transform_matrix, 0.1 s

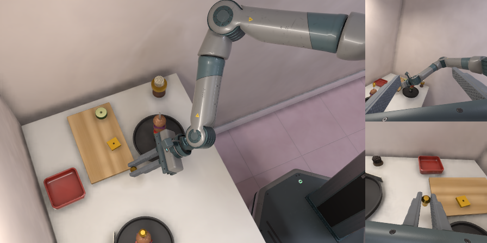R 705 -423 89, 75 -23 -62, -30 -96 0, 21. L 429 95 524, 12 -99 -7, -91 -14 38, 128. Camera 859 -3 1285, -28 -37 -89, -86 50 6
right matrix: 0.597 -0.296 0.746 0.705 -0.183 -0.955 -0.233 -0.423 0.781 0.003 -0.624 0.089; gripper: 0.021
left matrix: 0.385 -0.914 0.123 0.429 -0.018 -0.141 -0.990 0.095 0.923 0.379 -0.071 0.524; gripper: 0.128

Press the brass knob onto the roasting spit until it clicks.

right matrix: 0.575 -0.395 0.717 0.679 -0.245 -0.919 -0.309 -0.441 0.781 0.003 -0.625 0.154; gripper: 0.000
left matrix: 0.384 -0.915 0.123 0.429 -0.018 -0.141 -0.990 0.095 0.923 0.378 -0.071 0.524
